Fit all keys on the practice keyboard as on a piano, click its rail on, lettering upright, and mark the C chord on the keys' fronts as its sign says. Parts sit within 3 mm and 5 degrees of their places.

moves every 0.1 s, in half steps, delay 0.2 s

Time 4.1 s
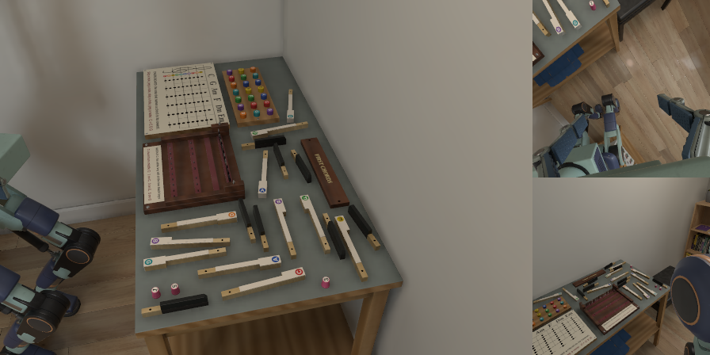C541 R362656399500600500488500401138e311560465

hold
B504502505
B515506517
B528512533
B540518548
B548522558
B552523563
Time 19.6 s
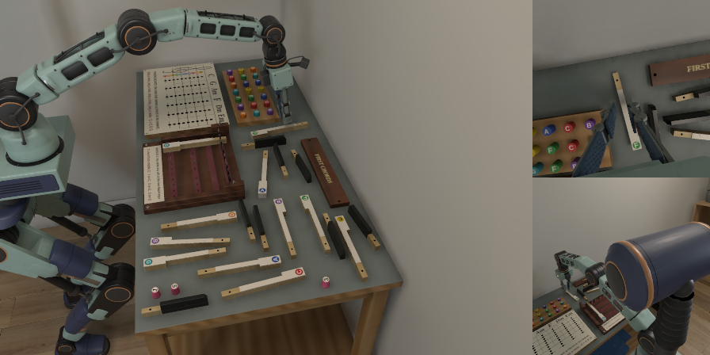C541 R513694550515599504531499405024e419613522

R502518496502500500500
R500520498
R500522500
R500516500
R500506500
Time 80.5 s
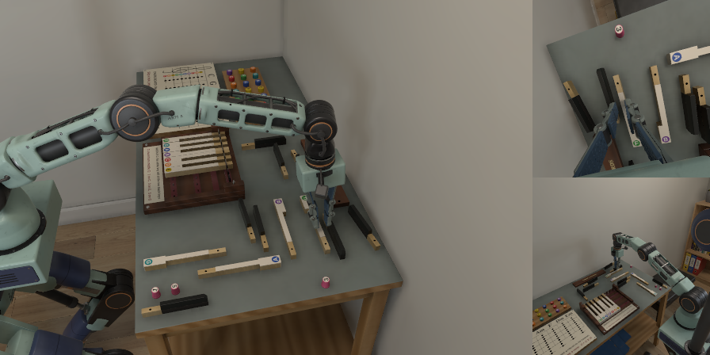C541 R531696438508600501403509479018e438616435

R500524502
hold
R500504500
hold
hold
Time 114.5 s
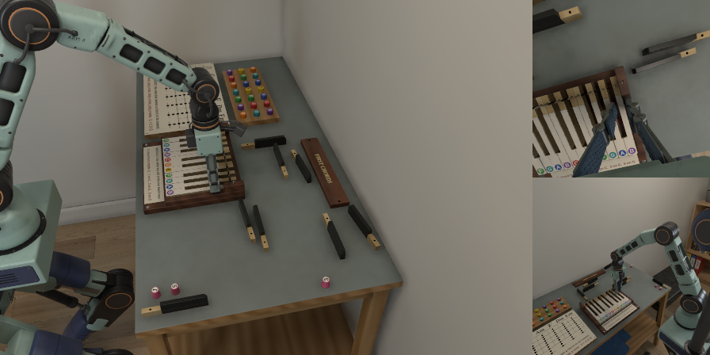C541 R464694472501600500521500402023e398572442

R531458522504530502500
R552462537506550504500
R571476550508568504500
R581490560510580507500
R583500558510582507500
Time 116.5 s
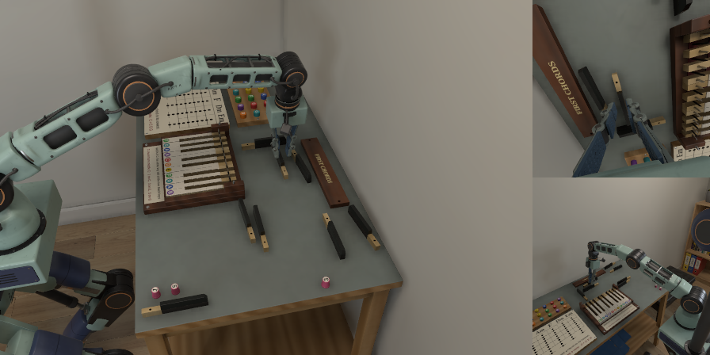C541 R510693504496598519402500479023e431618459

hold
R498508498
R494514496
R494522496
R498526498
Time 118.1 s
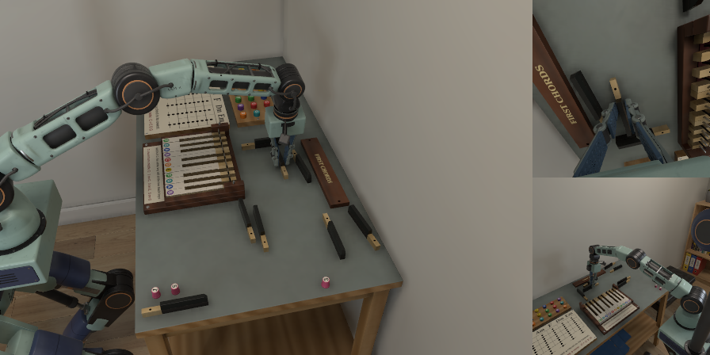C541 R509700503496598519402500479011e431617459

hold
R502498500
R502484500
R498468500
R486442505498490500500
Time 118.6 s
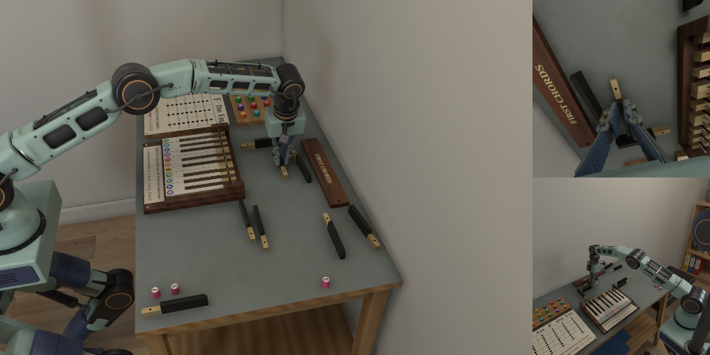C541 R509700503496598519402500479011e431617459

R471428513498476500500
R443432527496454498500
R414448538494432498500
R400468545494420498500
R398486545494418502500
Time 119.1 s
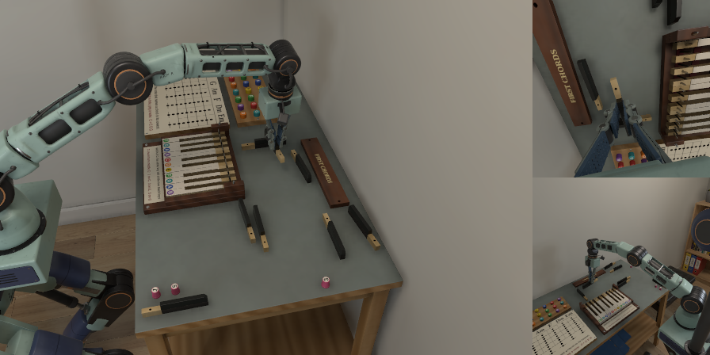C541 R500684507492598516411501454011e424606462

R393496546496416506500
R393500548498414506500
R395502547502416508500
R400504545503418510500
R414508538503430510500
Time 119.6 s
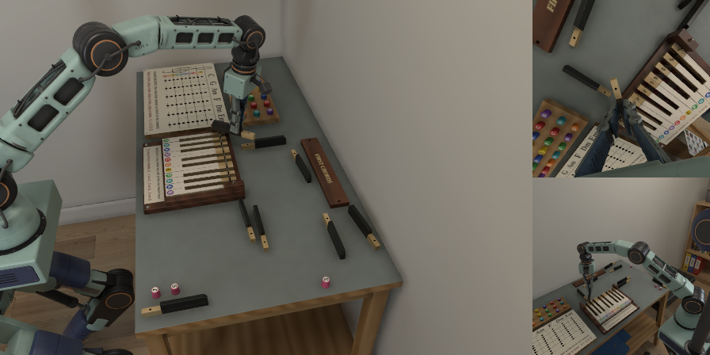C541 R472681520483599503470498405011e412597468

R432512529501446510500
R461516518502468506500
R482516509502486504500
R494510502502496502500
hold
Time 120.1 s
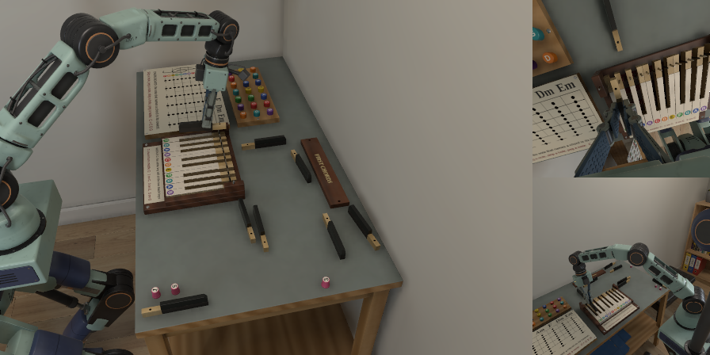C541 R454684528477597494520499402011e409597472

hold
hold
R500500500
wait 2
R500502500
R502504500498500500500
R502508500
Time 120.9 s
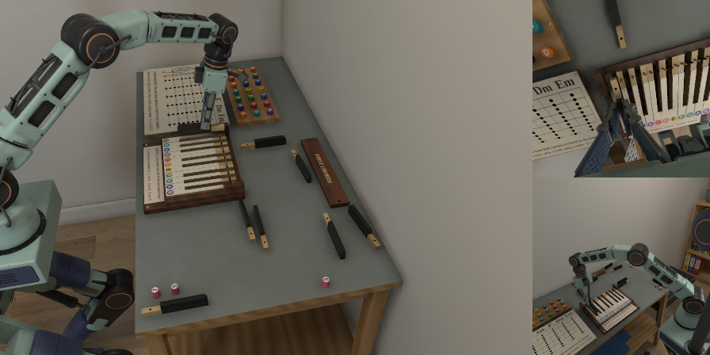C541 R454685528476597495521500402011e409597472

R502510502
R502510500
R500510500
R500510500
R500512500
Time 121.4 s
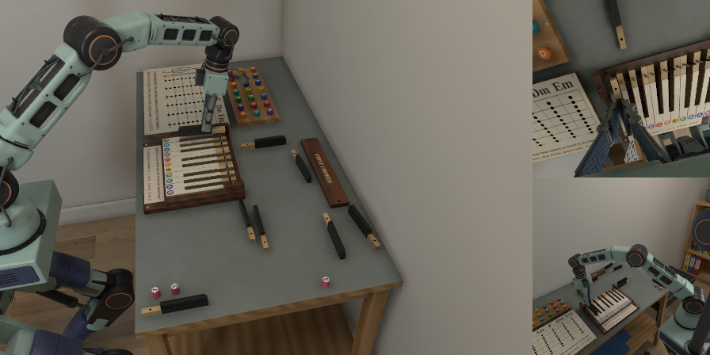C541 R454688529476597494521499402011e410598473

R500512500
R500512500
R500510500
R500512500
R500512500
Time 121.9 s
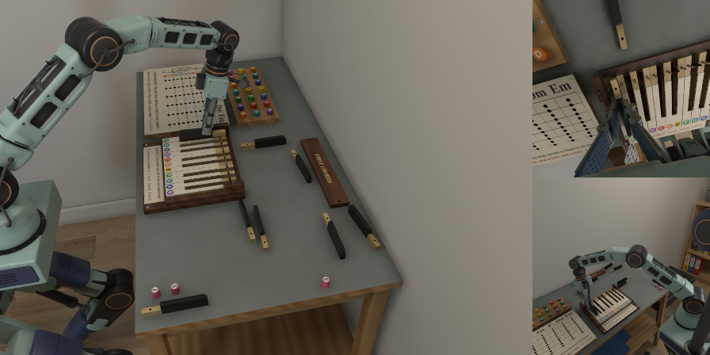C541 R454691529476597494521499402011e410599473

R500512500
R500508500
hold
hold
R500500500500500500510
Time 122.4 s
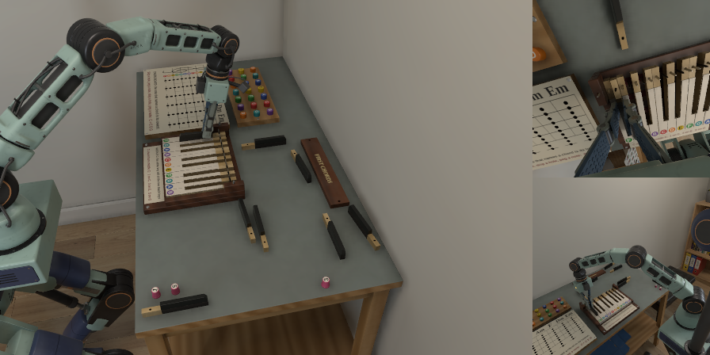C541 R454693529476597494521499402011e411600474

R500500500500500500504
hold
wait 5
R500498498
R500484498
R504470492500504500500
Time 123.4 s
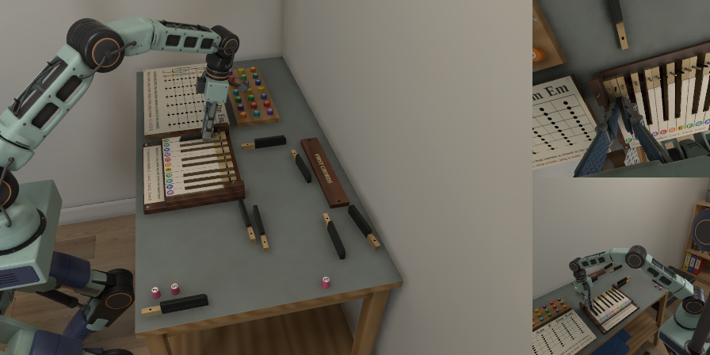C541 R454693529476597494521499402015e411600474

R514464469496518496500
R525464441492534492500
R537472414491548489500
R545486396491558487500
R550494388491564487500
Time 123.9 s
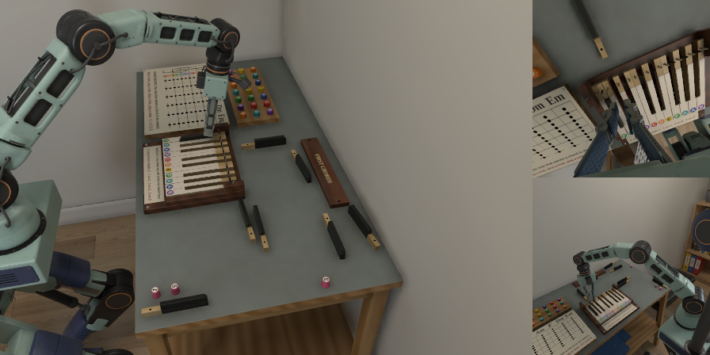C541 R459685517480598495498494400015e408591467

R548496388493564488500
R550500388493564488500
R550500386493564488500
R548500388495564488500
R548500388497564488500
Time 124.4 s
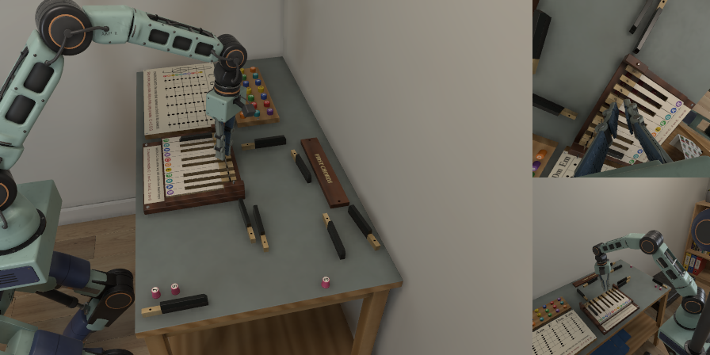C541 R472684486490599497440491420015e405581455

R550504388497564488500
R548514394499562490500
R536528418500548492500
R525538441500532494500
R511536473498518496500
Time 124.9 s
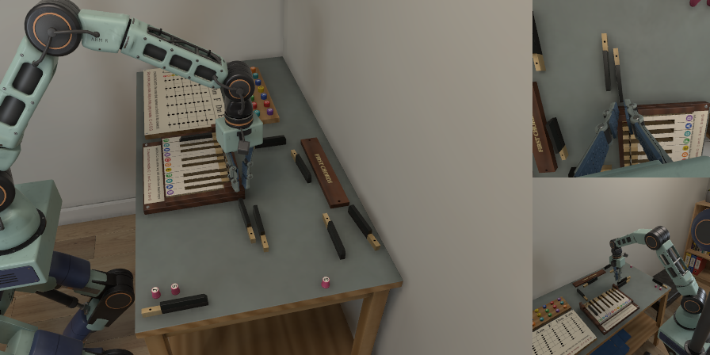C541 R484687457498600500406498466015e407579448

R502528492
R500514502
hold
hold
hold
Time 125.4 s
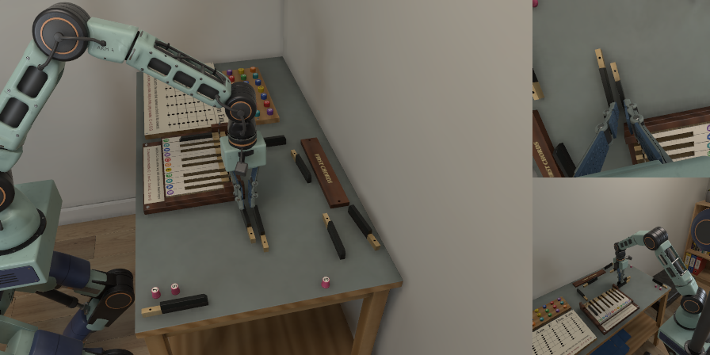C541 R486693453500600499404500473015e409581448

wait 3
R492504498500500500504
R486510497
R490520497
R498528500
R500528500
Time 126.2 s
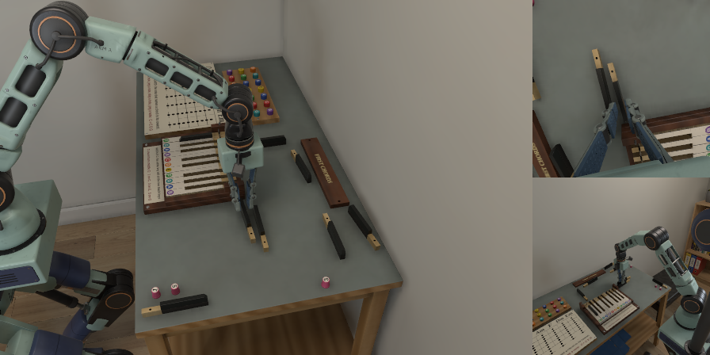C541 R484695453500600499404500473019e408581448

R500520500
R500512498
hold
hold
hold
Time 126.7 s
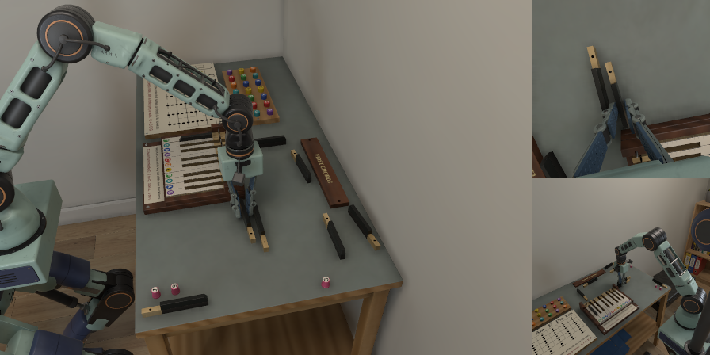C541 R484700453500600499404500473019e410583449

R500500500500500500481
hold
hold
hold
hold
hold
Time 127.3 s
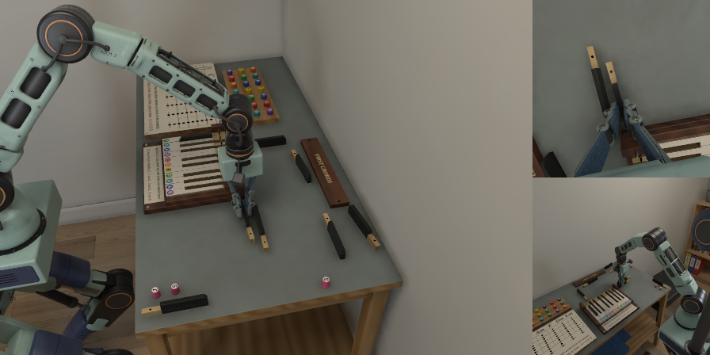C541 R484700453500600499404500473011e410583449

R500492500
R500478500
R500456500
R500432502
R493418516500492500500
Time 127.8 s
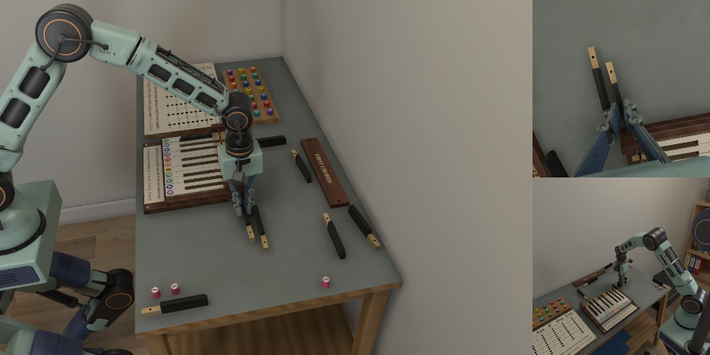C541 R484697453500600499404500473011e408581448

R478412537500476502500
R463428562500458502500
R449458585500444502500
R443484597500436504500
R441496603500434504500
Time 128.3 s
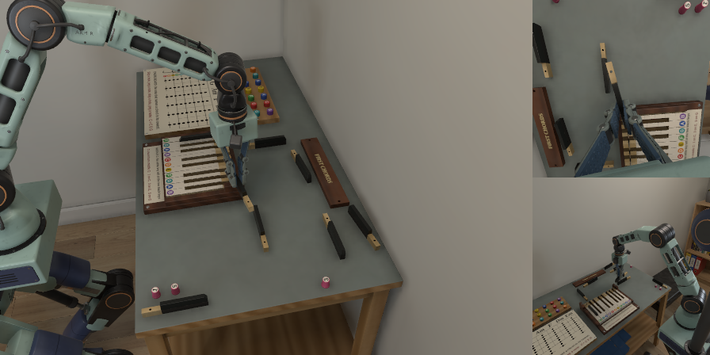C541 R479677463500600499412500452011e397573447

R443500601502434502500
R443500601502434502500
R443500599502436502500
R443502601502436502500
R443504599502436502500
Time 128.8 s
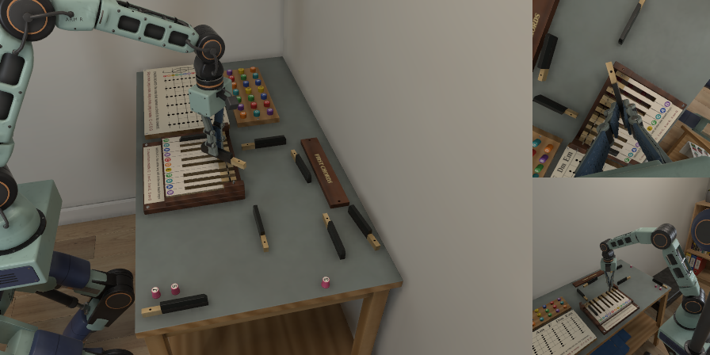C541 R463676491498600499457498410011e392572452

R441508601502434504500
R449520587502442504500
R463534564502458502500
R478538537504476500500
R491530516504490500500
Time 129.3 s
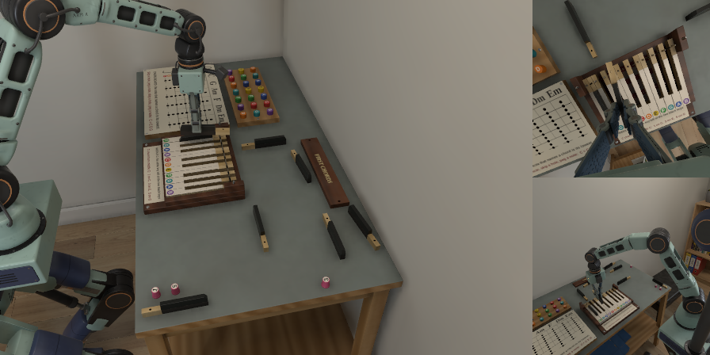C541 R448679517497600498514498401011e393577461

R498520504
hold
hold
hold
hold
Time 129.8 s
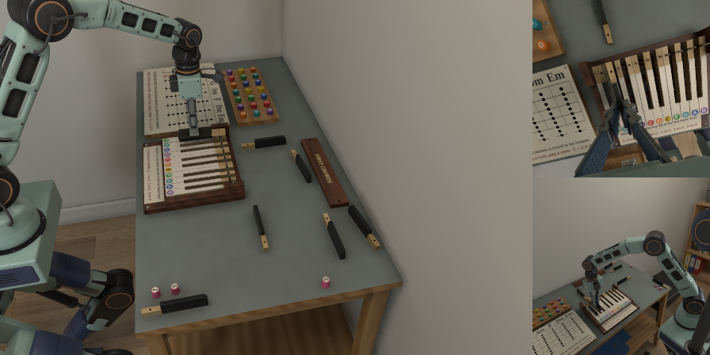C541 R446685520497600499521500402011e394578462

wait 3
R500502500498500500500
R502504500
R502506502
R500508502
R500512500
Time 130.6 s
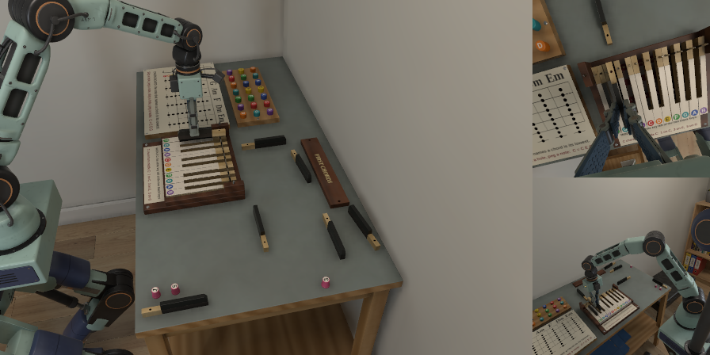C541 R446685520497600498521499402011e394578463

R500512500
R500510500
R498510500
R498512500
R498512500
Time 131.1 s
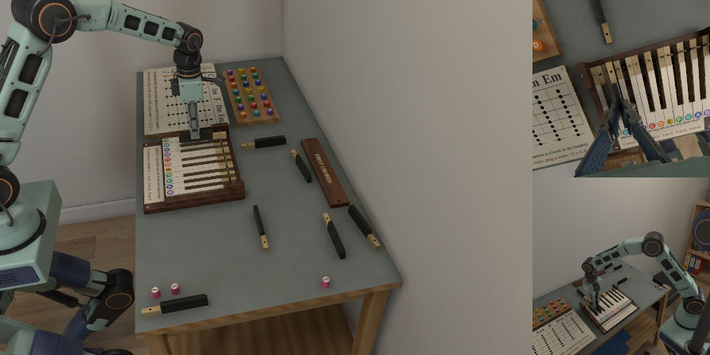C541 R446688520497600499521499402011e395579463

R498512500
R498512500
R498512500
R500500500500500500500
hold
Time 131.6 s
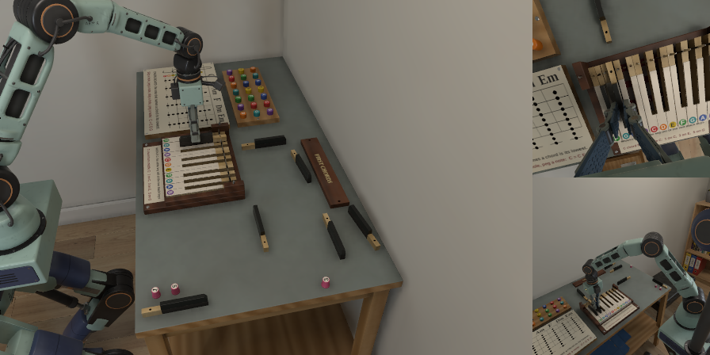C541 R446691520498600499521499402011e395580464

hold
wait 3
R500500498
hold
R500500500
R500500502
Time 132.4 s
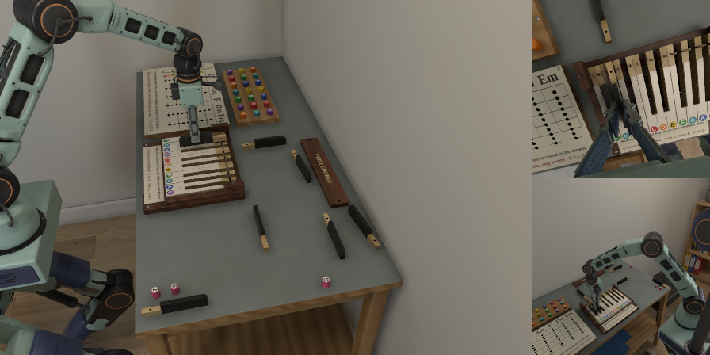C541 R446691520497600499521499402011e395579464

hold
R500502498
R500502498
hold
hold
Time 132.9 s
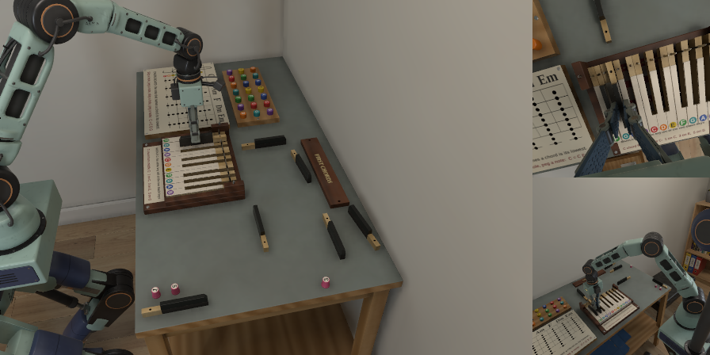C541 R446691520497600499521499402011e395580464

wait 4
R500500502
hold
hold
hold
R500504500
R500508500
R500510500
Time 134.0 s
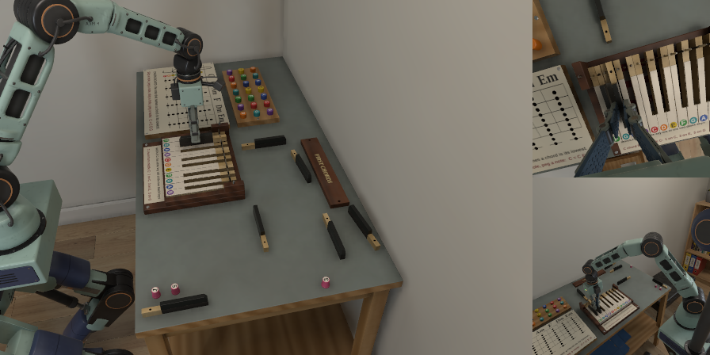C541 R446691520497600499521499402011e395580464

R500510500
R498510500
hold
hold
R500500500
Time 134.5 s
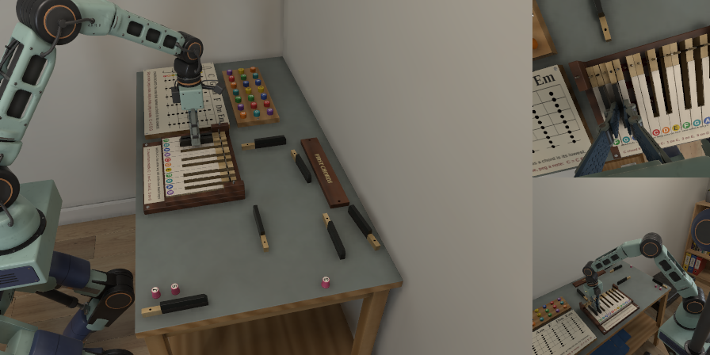C541 R446694520497600499521499402011e396580465

hold
R500500500500500502510
R500500500500500502504
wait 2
R500494500
R502482498
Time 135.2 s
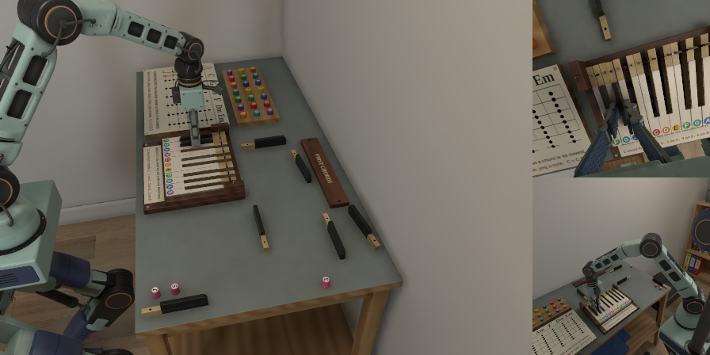C541 R446694520496600499521499402015e396581465

R509470486500508498500
R524464463498520498500
R539466438498534500500
R555474415498548500500
R563486401498556498500
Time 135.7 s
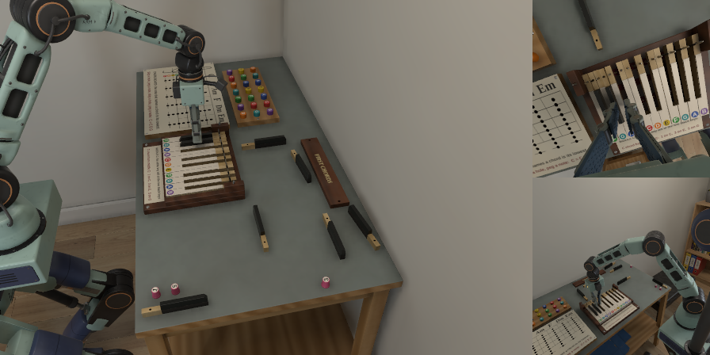C541 R451686513497600498507498400015e395577460

R563494397500556498500
R565498397500556498500
R565498397498558498500
R565502397498558498500
R565500397498558498500
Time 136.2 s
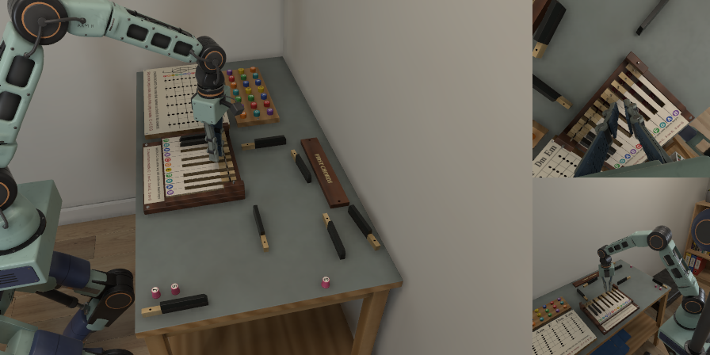C541 R468684485498600499454498411015e398575452

R565500397498556498500
R565500397498556498500
R565506397498556498500
R565510399500558498500
R561518407500554498500
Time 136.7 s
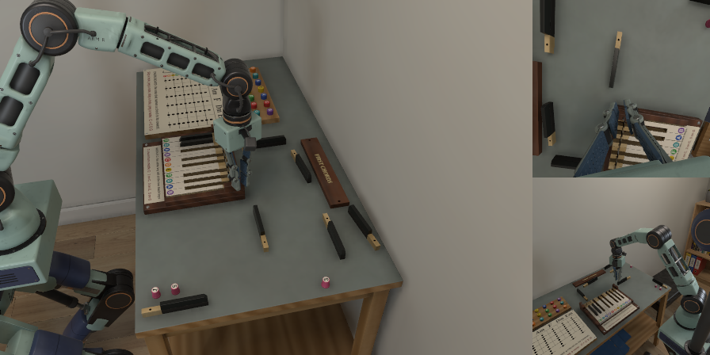C541 R486685456499600499415498448015e407579446

R548530424500542498500
R528536453498526498500
R513532479498512498500
R504520494
R500510500
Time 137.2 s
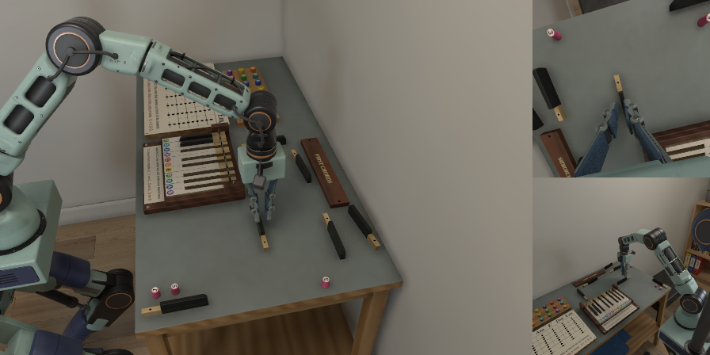C541 R497692439499600499402499479015e417586443

hold
hold
hold
hold
R494506500500500500508
R488514497
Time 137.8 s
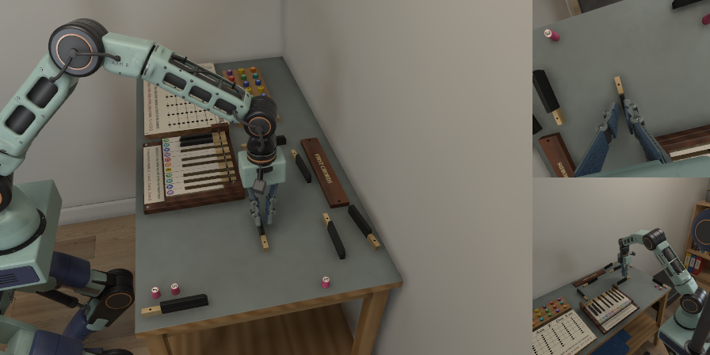C541 R497693439500600499402500479015e417587443

R492522500
R498526500
R500526500
R500518500
R500510500
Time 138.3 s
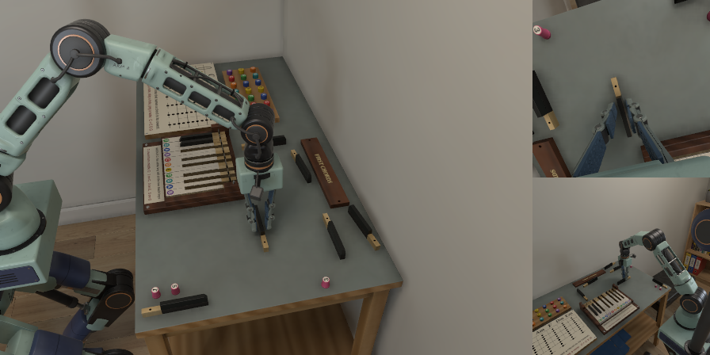C541 R495699439500600499402499479023e418587443

R500504500
hold
hold
R500500500500500500477
hold
hold
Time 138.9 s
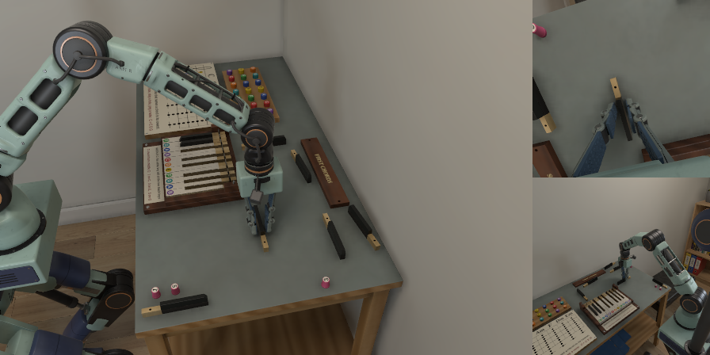C541 R495700439500600499402500479022e418588443

hold
hold
hold
R500498500
R500486500
